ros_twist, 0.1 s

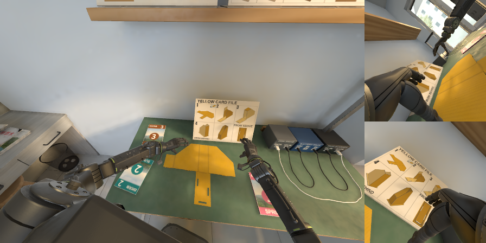R 632 -143 118, 55 21 -81, 79 17 59, 81, tips 13 -10 103, 18 89 104, 3 90 105, -11 90 102, -24 88 86. L 520 191 83, 45 -43 -78, -50 61 -62, 81, tips 13 10 103, 18 -89 104, 3 -90 105, -11 -90 102, -24 -88 86. Base. Head 22 44. Camera 129 31 734, 66 27 -70, 37 -93 0

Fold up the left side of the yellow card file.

right_twist: {linear: {x: -0.020, y: -0.012, z: -0.024}, angular: {x: 0.00, y: 0.00, z: 0.00}}
right_gripper: {position: 0.081}
right_thumb: {thumb_x: 0.000, thumb_y: 0.000, thumb_z: 0.000}
right_index: {index_x: 0.000, index_y: 0.000, index_z: 0.000}
right_middle: {middle_x: 0.000, middle_y: 0.000, middle_z: 0.000}
right_ring: {ring_x: 0.000, ring_y: 0.000, ring_z: 0.000}
right_little: {little_x: 0.000, little_y: 0.000, little_z: 0.000}
left_twist: {linear: {x: 0.000, y: 0.000, z: 0.000}, angular: {x: 0.00, y: 0.00, z: 0.00}}
left_gripper: {position: 0.081}
left_thumb: {thumb_x: 0.000, thumb_y: 0.000, thumb_z: 0.000}
left_index: {index_x: 0.000, index_y: 0.000, index_z: 0.000}
left_middle: {middle_x: 0.000, middle_y: 0.000, middle_z: 0.000}
left_ring: {ring_x: 0.000, ring_y: 0.000, ring_z: 0.000}
left_little: {little_x: 0.000, little_y: 0.000, little_z: 0.000}
cmd_vel: {linear: {x: 0.000, y: 0.000}, angular: {z: 0.00}}
head: {pan: 0.00, tilt: 0.00}
